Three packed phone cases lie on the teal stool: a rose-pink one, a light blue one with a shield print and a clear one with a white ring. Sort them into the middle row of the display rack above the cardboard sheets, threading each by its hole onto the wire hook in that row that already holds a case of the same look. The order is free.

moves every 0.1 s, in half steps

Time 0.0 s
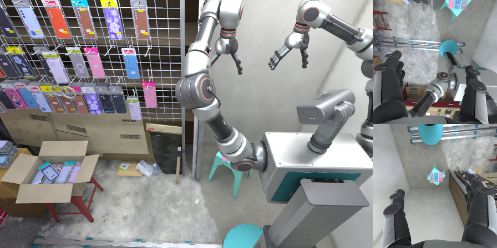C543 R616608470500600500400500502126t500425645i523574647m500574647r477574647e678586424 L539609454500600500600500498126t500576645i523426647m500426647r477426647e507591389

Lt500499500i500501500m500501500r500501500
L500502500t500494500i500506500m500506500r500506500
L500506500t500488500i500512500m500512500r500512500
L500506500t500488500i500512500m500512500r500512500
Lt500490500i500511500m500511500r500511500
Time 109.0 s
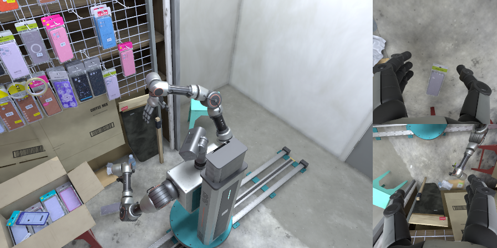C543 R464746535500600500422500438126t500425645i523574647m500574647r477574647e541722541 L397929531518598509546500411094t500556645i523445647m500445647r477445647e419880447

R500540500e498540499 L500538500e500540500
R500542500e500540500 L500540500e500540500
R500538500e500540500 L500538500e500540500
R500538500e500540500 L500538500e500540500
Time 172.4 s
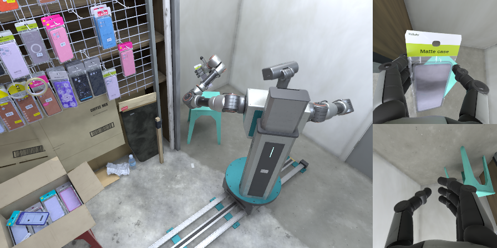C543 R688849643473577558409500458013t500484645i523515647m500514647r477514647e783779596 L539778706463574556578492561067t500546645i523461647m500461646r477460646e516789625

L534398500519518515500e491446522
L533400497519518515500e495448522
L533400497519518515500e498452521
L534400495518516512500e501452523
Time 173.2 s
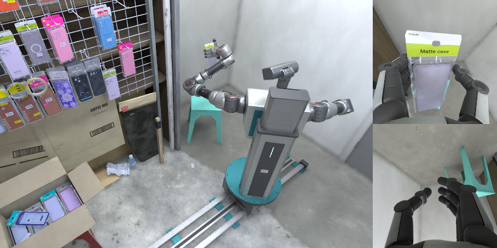C543 R688849643473577558409500458013t500484645i523515647m500514647r477514647e783778596 L555733705468547582592496538067t500546645i523461647m500461646r477460646e517766636

L538402488517514507500e524454531
L538402488518514505500e523452526
L538400488518514505500
L536400487516514504500
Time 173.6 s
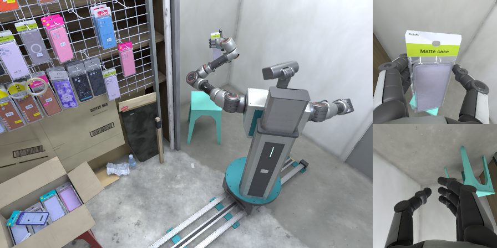C543 R688849643473577558409500458013t500484645i523515647m500514647r477514647e783778596 L563710703475534591596496528067t500546645i523461647m500461646r477460646e523755643

L539404487516514504500
L540402485516514504500e530446520
L540402485517512502500e528440515
L538402484517512502500e531444514
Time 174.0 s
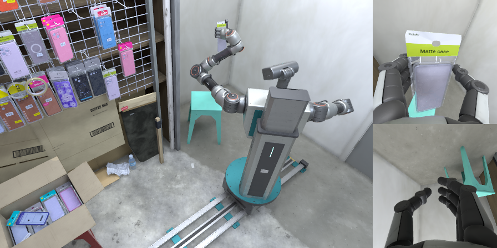C543 R688849643473577558409500458013t500484645i523515647m500514647r477514647e783779596 L572688700484523596598496517067t500546645i523461647m500461646r477460646e530743648

L537402486517514502500e535444512
L539402487517514502500e532444508
L537402486516512504500e533444506
L538402484516512504500e533440502
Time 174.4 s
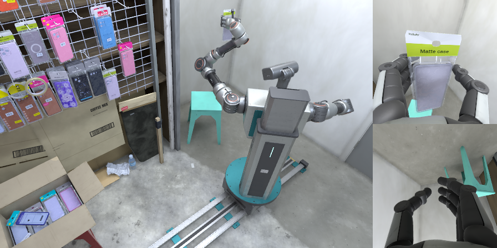C543 R688849643473577558409500458013t500484645i523515647m500514647r477514647e783779596 L581666697493511599600497507067t500546645i523461647m500461646r477460646e538730650

L540402485517514502500e530444498
L539402487517514502500e531446496
L536406487517512502500e532448495
L533414488515512501500e528456494
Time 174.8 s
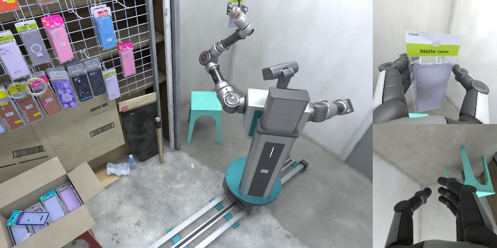C543 R688849643473577558409500458013t500484645i523515647m500514647r477514647e783779596 L589644694503500600600499497067t500546645i523461647m500461646r477460646e546717649

L526432489512510502500
L517454493508506502500
L508478498
L503494499503502499500
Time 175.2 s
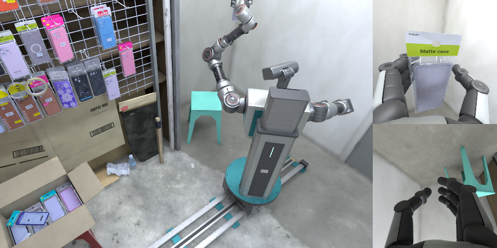C543 R688849643473577558409500458013t500484645i523515647m500514647r477514647e783779596 L594633692508494600600500492067t500546645i523461647m500461646r477460646e550711648

hold
hold
hold
B500501500
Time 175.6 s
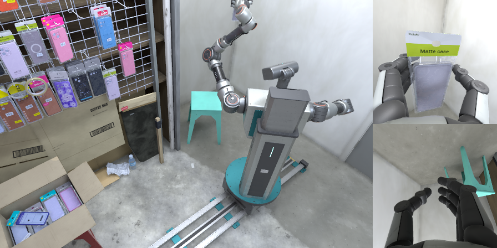C543 R688849643473577558409500458013t500484645i523515647m500514647r477514647e783779596 L594633692508493599600500492067t500546645i523461647m500461646r477460646e550712648

B497503503
B493506507
B489511512
B485516518
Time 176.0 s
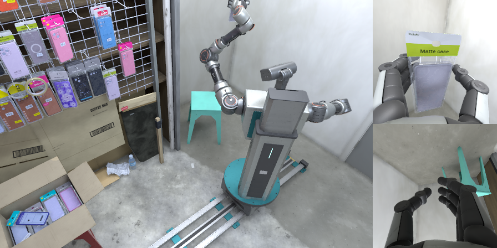C543 R681849642471577557411500455013t500484645i523515647m500514647r477514647e779779597 L586633688505493600600500495067t500546645i523461647m500461646r477460646e545712644

B480520523
B476525527
B473530531
B469534535
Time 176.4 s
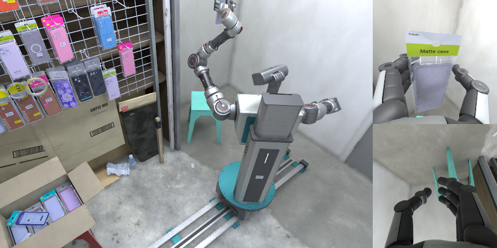C543 R659849636466577555415500448013t500484645i523515647m500514647r477514647e762779599 L560633673497493600600500503067t500546645i523461647m500461646r477460646e525712627

L496500498 B467539539
B466544542
B465548545
B464552548
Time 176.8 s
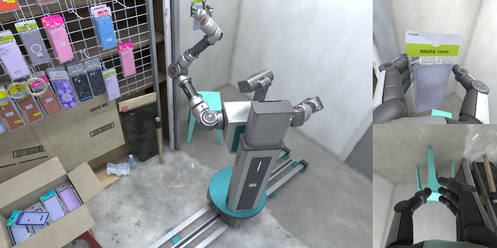C543 R629849626460577550421500438013t500484645i523515647m500514647r477514647e732779601 L526633652485493599599500515067t500546645i523461647m500461646r477460646e493712599

B464556550
B466560551
B467562552
B469564552
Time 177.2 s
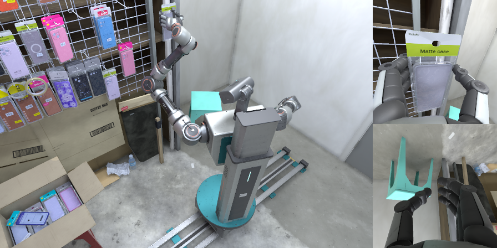C543 R582849607452577543434500425013t500484645i523515647m500514647r477514647e693779602 L476633615468493595595500532067t500546645i523461647m500461646r477460646e458712562

B472565552
B474565551
B478565551
B482563549
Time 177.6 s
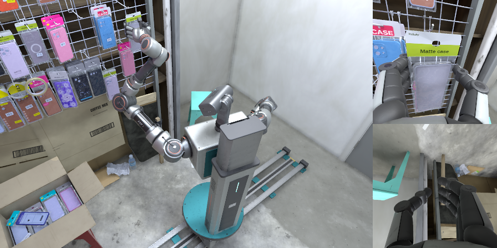C543 R539849588446577535446500416013t500484645i523515647m500514647r477514647e650779599 L434633578454493588589500547067t500546645i523461647m500461646r477460646e424712522

B485560547
B488557544
B490554541
B493549538
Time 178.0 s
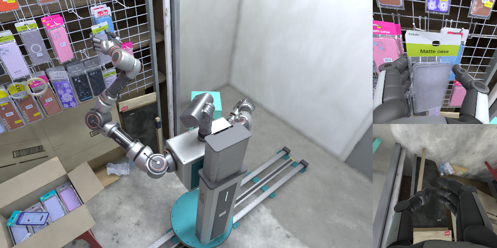C543 R508849571442577528457500410013t500484645i523515647m500514647r477514647e611779595 L404633549444493582582500557067t500546645i523461647m500461646r477460646e398712488

B496544535
B497538530
B498533526
B499527521
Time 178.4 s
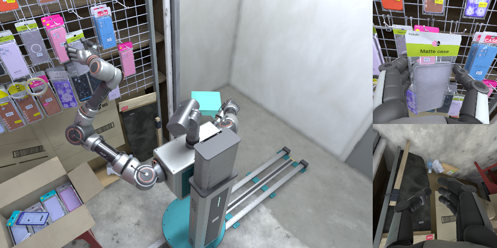C543 R481849556440577522466500406013t500484645i523515647m500514647r477514647e584779591 L381633523435493576576500565067t500546645i523461647m500461646r477460646e382712464

B499521516
B500514511
B501507506
hold
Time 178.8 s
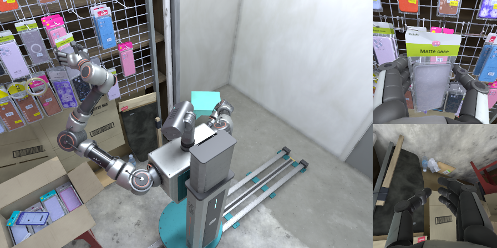C543 R474849552439577520469500405013t500484645i523515647m500514647r477514647e574779589 L374633516433493574574500567067t500546645i523461647m500461646r477460646e376712454

hold
hold
hold
hold
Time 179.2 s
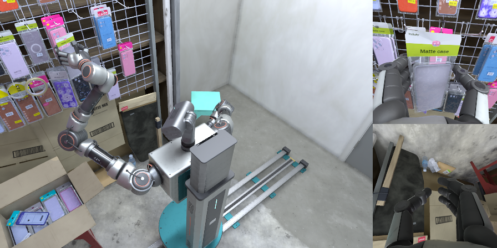C543 R474849552439577520469500405013t500484645i523515647m500514647r477514647e574779589 L375633517433493574574500567067t500546645i523461647m500461646r477460646e377712455

hold
hold
L481500497
L458500494498502499500
L434500488496502495500
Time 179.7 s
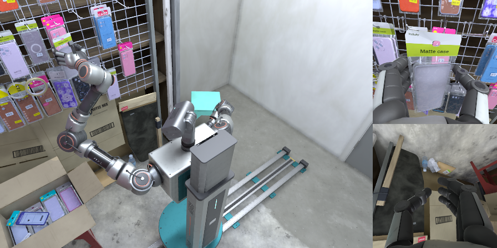C543 R474849552439577520469500405013t500484645i523515647m500514647r477514647e574779589 L372633516433493574574500567067t500546645i523461647m500461646r477460646e375713453

L415500485496502495500
L413498485495504497500e483512468
L417500485495504497500e487506468
L437498487
